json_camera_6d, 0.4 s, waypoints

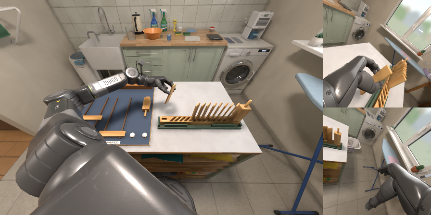R 543 199 107, 1 66 75, 59 -62 53, 96, tips 15 -12 123, 21 106 124, 4 106 125, -13 107 122, -28 104 102. L 50 -92 592, 71 70 -13, -63 53 -57, 26, tips 14 -26 124, 23 -68 125, 6 -68 125, -10 -42 56, -22 -42 51. Base. Head 36 48. Camera 1411, -1 -66 -75
{"right": {"position": [0.543, 0.199, 0.107], "rotation": [-0.810, -0.435, 0.392, 0.586, -0.615, 0.527], "gripper": 0.096, "thumb": [0.015, -0.012, 0.123], "index": [0.021, 0.106, 0.124], "middle": [0.004, 0.106, 0.125], "ring": [-0.013, 0.107, 0.122], "little": [-0.028, 0.104, 0.102]}, "left": {"position": [0.050, -0.092, 0.592], "rotation": [0.327, -0.489, -0.809, -0.628, 0.527, -0.573], "gripper": 0.026, "thumb": [0.014, -0.026, 0.124], "index": [0.023, -0.068, 0.125], "middle": [0.006, -0.068, 0.125], "ring": [-0.010, -0.042, 0.056], "little": [-0.022, -0.042, 0.051]}, "base": [0.000, 0.000, 0.000], "head": [0.627, 0.837]}

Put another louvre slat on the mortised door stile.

{"right": {"position": [0.544, 0.199, 0.107], "rotation": [-0.810, -0.436, 0.392, 0.586, -0.616, 0.526], "gripper": 0.096, "thumb": [0.015, -0.012, 0.123], "index": [0.021, 0.106, 0.124], "middle": [0.004, 0.106, 0.125], "ring": [-0.013, 0.107, 0.122], "little": [-0.028, 0.104, 0.102]}, "left": {"position": [0.124, -0.036, 0.551], "rotation": [0.086, -0.584, -0.807, -0.708, 0.534, -0.462], "gripper": 0.012, "thumb": [0.016, -0.049, 0.117], "index": [0.023, -0.057, 0.122], "middle": [0.005, -0.056, 0.121], "ring": [-0.010, -0.042, 0.056], "little": [-0.022, -0.042, 0.051]}, "base": [0.000, 0.000, 0.000], "head": [0.629, 0.837]}
